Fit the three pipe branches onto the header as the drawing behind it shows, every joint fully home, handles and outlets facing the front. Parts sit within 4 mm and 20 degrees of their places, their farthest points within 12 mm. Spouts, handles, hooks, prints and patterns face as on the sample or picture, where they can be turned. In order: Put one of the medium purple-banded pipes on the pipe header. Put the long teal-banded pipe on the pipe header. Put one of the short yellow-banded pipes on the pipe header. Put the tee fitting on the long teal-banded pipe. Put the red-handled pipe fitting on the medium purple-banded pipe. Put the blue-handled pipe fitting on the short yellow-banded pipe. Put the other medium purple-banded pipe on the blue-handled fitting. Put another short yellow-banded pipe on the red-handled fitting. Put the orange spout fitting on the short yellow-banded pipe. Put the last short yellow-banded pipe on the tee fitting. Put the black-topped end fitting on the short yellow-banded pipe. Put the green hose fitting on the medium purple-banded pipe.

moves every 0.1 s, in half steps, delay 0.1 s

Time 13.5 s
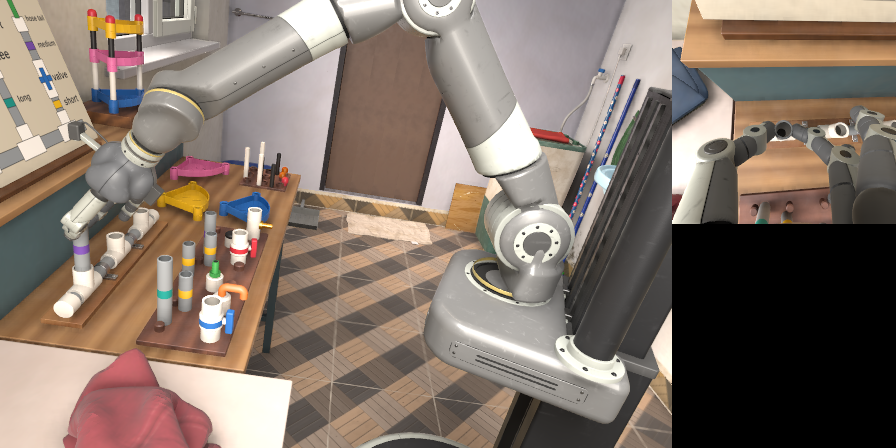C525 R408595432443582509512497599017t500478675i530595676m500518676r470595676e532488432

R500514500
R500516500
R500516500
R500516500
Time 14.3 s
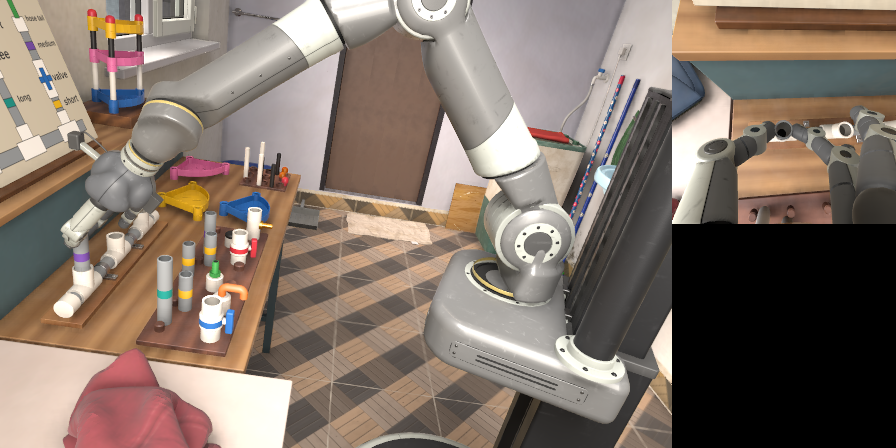C525 R408599432443582509512497599017t500478675i530595676m500518676r470595676e530489432

R502520499
R502524499
R500528500499500498500
R500532500
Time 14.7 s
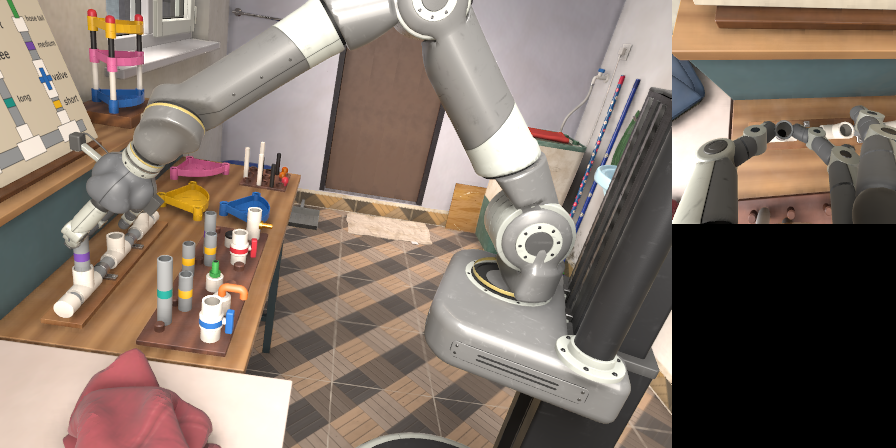C525 R408599432442581509512497599017t500478674i530595676m500519676r470595676e530489431

R502534499
R502536499
hold
hold
R500516500t500518493m500470487
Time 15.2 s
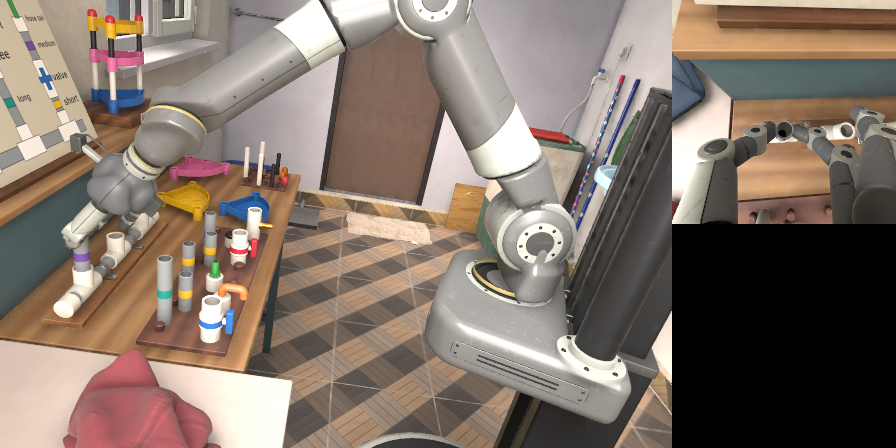C525 R408600432441580509512498599017t500479674i530595676m500519676r470595676e530490431

R499500498t500506498m500489497
R497498499t500499500m500500501
Rt500498500m500502500
R499500498t500498500m500502500
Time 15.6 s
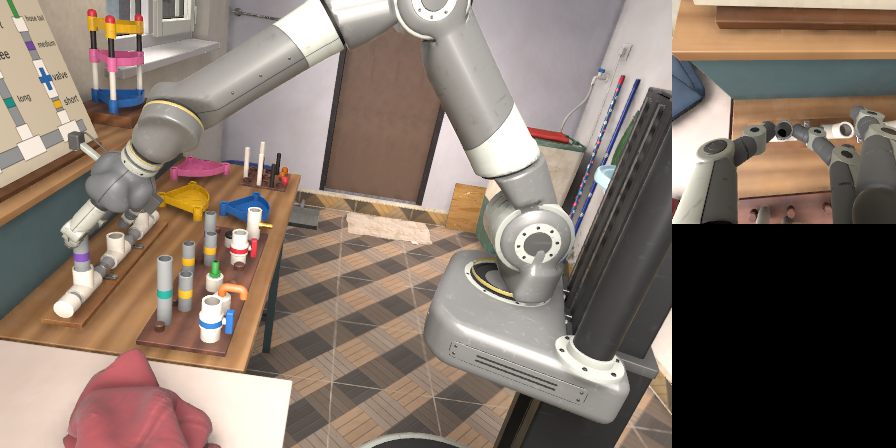C525 R408599432443582509512497599019t500478675i530595676m500520677r470595676e531490431

R502498499t500497499m500503499
R506486499t500489500i500514493m500510500r500514493
R516472497t500490501i500520489m500512501r500520489
R537464494i500520488m500508501r500520488
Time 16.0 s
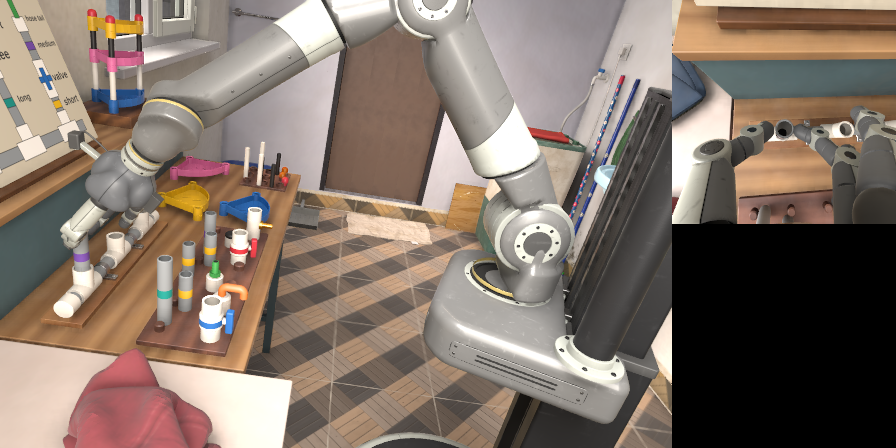C525 R408598432443582509512498599029t500473674i530598675m500525676r470598675e531489432

R556464488500498500500t500496501i500515489r500515489
R577472481502494499500i500510492m500501501r500510492
R591484474502492499500i500507494r500507494
R596494470501494497500
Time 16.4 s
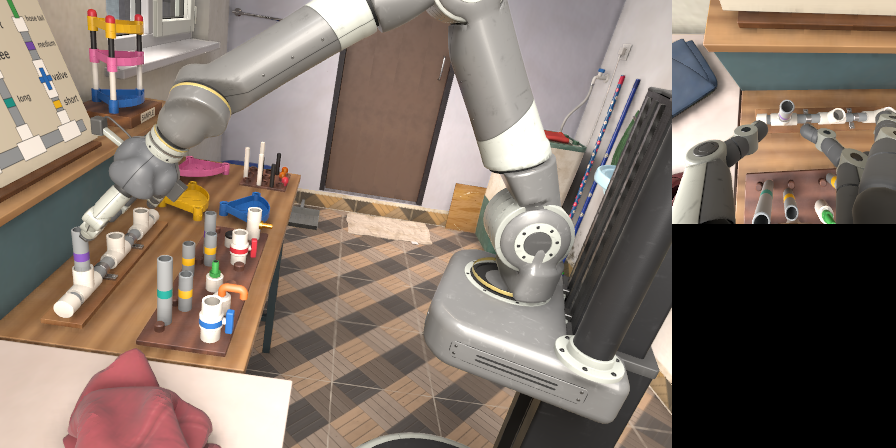C525 R418591430442581508511497599044t500466675i530619662m500533677r470619662e543481430

R594500471501494497500
R583504476502494499500
R570508479499494498500i500501499r500501499
R544516485
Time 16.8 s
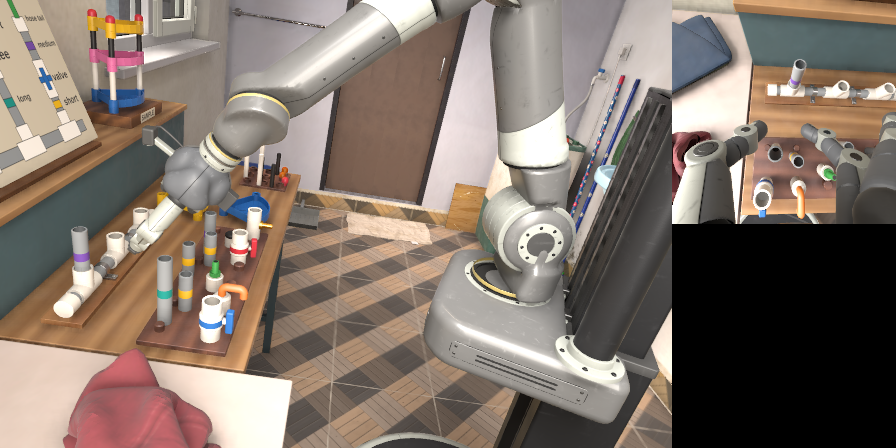C525 R441590423442581506505496600045t500465675i530624658m500534678r470624658e559474427

R521522493
hold
R502504499
hold
